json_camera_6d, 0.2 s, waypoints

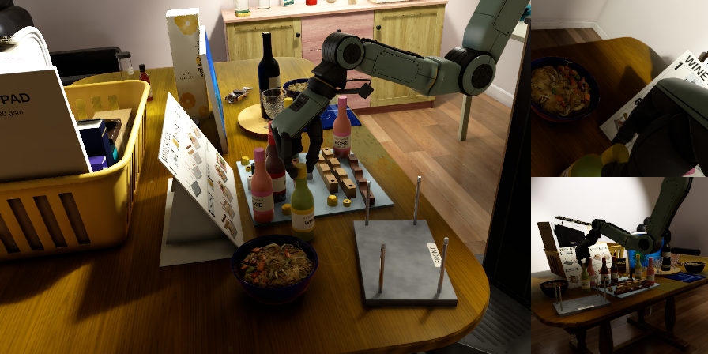R 74 -19 1044, 7 88 48, -90 26 -36, 10, tips 19 34 149, 22 72 150, 8 54 76, -14 52 68. Base. Camera 666, -6 -88 -47
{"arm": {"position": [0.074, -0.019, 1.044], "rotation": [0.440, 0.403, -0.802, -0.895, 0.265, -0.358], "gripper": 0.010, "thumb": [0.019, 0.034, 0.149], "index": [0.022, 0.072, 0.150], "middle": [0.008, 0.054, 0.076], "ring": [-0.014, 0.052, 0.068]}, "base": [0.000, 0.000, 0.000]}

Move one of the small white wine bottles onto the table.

{"arm": {"position": [0.074, -0.017, 1.045], "rotation": [0.440, 0.402, -0.803, -0.895, 0.266, -0.357], "gripper": 0.000, "thumb": [0.022, 0.054, 0.143], "index": [0.025, 0.054, 0.143], "middle": [0.008, 0.053, 0.077], "ring": [-0.014, 0.052, 0.068]}, "base": [0.000, 0.000, 0.000]}
